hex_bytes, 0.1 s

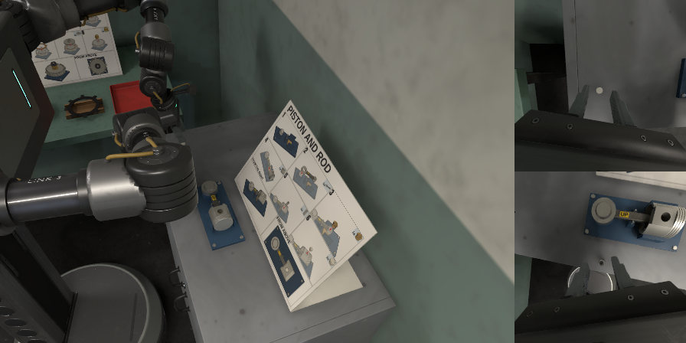R -182 828 648, 22 95 22, 70 1 -71, 40. L -198 847 900, 26 97 3, 14 -1 -99, 38. Camera 898, 3 75 66, 100 -4 0

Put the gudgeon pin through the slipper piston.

7ED7FF840800800800A24800800800800800800A84
